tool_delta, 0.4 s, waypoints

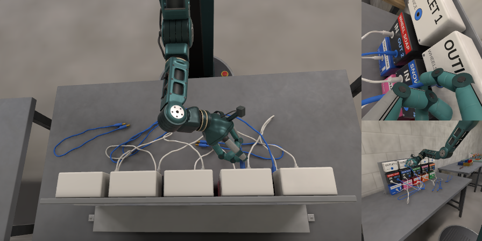R 97 749 139, 65 45 -62, -58 -23 -78, 13, tips 0 29 106, 5 3 144, -8 4 144. Base. Camera 1799, -11 94 32, 99 11 0

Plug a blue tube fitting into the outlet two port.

R500507501498500500509t500500500i482490487m520488482 B500500499
